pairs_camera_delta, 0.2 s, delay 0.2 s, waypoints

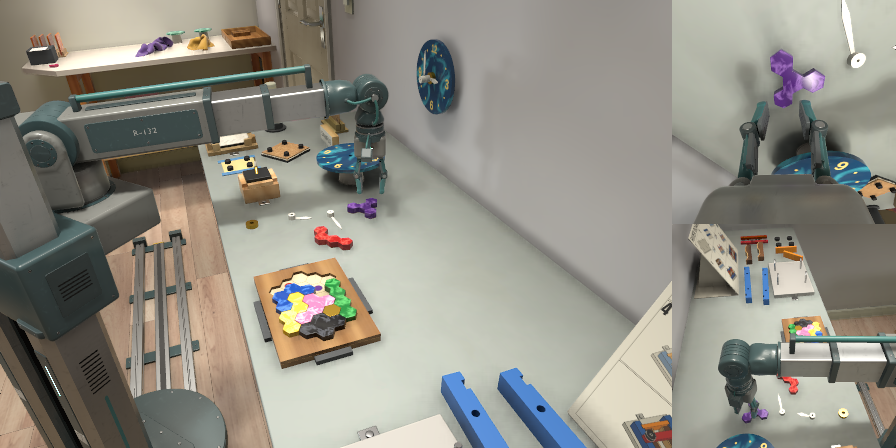R 84 -90 1177, 5 86 51, -99 -1 11, 40. Base. Camera 1497, -5 -86 -51

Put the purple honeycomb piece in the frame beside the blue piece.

position x=+1 y=+1 z=+7 rotation rx=+0.0 ry=-0.4 rz=-0.4 | base forward=+0 left=+0 turn_left=+0.1
